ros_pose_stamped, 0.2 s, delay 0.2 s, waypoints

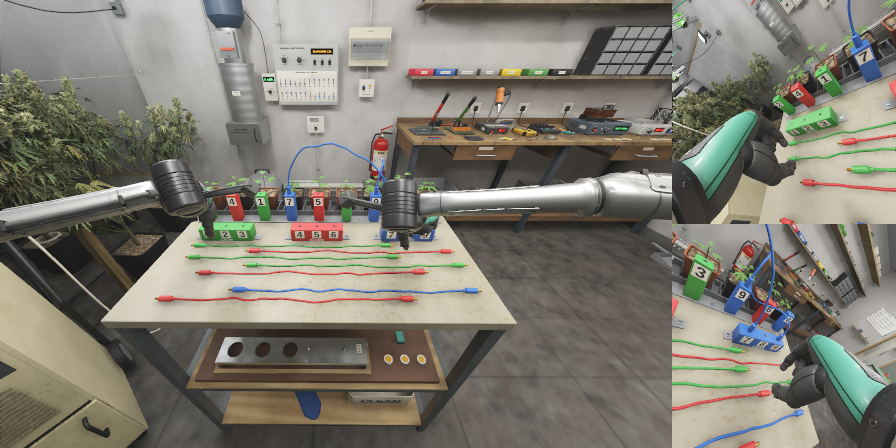R 552 -170 122, 16 -21 -96, 84 -49 25, 12, tips 15 28 125, 15 66 125, 6 43 74, -10 40 66, -22 39 59. L 573 296 140, 16 20 -97, -88 -41 -23, 12, tips 15 -28 124, 15 -66 125, 6 -44 74, -10 -40 66, -22 -39 60. Base. Head 0 28. Camera 147 0 451, 81 0 -58, 0 -100 0
right_pose: {position: {x: 0.5519, y: -0.1698, z: 0.1217}, orientation: {x: 0.863, y: 0.488, z: 0.021, w: 0.132}}
right_gripper: {position: 0.0118}
right_thumb: {thumb_x: 0.0152, thumb_y: 0.0280, thumb_z: 0.1246}
right_index: {index_x: 0.0151, index_y: 0.0663, index_z: 0.1254}
right_middle: {middle_x: 0.0065, middle_y: 0.0433, middle_z: 0.0736}
right_ring: {ring_x: -0.0097, ring_y: 0.0397, ring_z: 0.0659}
right_little: {little_x: -0.0215, little_y: 0.0391, little_z: 0.0593}
left_pose: {position: {x: 0.5725, y: 0.2956, z: 0.1398}, orientation: {x: -0.838, y: 0.529, z: -0.015, w: 0.130}}
left_gripper: {position: 0.0121}
left_thumb: {thumb_x: 0.0148, thumb_y: -0.0275, thumb_z: 0.1240}
left_index: {index_x: 0.0149, index_y: -0.0657, index_z: 0.1249}
left_middle: {middle_x: 0.0062, middle_y: -0.0436, middle_z: 0.0740}
left_ring: {ring_x: -0.0099, ring_y: -0.0403, ring_z: 0.0659}
left_little: {little_x: -0.0216, little_y: -0.0391, little_z: 0.0595}
base: {forward: 0.0000, left: 0.0000, turn_left: 0.000}
head: {pan: -0.002, tilt: 0.492}

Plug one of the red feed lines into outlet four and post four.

right_pose: {position: {x: 0.5213, y: -0.1668, z: 0.1024}, orientation: {x: 0.777, y: 0.582, z: -0.126, w: 0.205}}
right_gripper: {position: 0.0112}
right_thumb: {thumb_x: 0.0153, thumb_y: 0.0281, thumb_z: 0.1246}
right_index: {index_x: 0.0147, index_y: 0.0660, index_z: 0.1258}
right_middle: {middle_x: 0.0064, middle_y: 0.0435, middle_z: 0.0739}
right_ring: {ring_x: -0.0097, ring_y: 0.0399, ring_z: 0.0654}
right_little: {little_x: -0.0215, little_y: 0.0391, little_z: 0.0594}
left_pose: {position: {x: 0.5308, y: 0.3446, z: 0.1129}, orientation: {x: -0.749, y: 0.609, z: 0.148, w: 0.214}}
left_gripper: {position: 0.0110}
left_thumb: {thumb_x: 0.0155, thumb_y: -0.0273, thumb_z: 0.1240}
left_index: {index_x: 0.0158, index_y: -0.0652, index_z: 0.1248}
left_middle: {middle_x: 0.0061, middle_y: -0.0437, middle_z: 0.0740}
left_ring: {ring_x: -0.0099, ring_y: -0.0403, ring_z: 0.0660}
left_little: {little_x: -0.0211, little_y: -0.0391, little_z: 0.0597}
base: {forward: -0.0001, left: -0.0008, turn_left: 0.000}
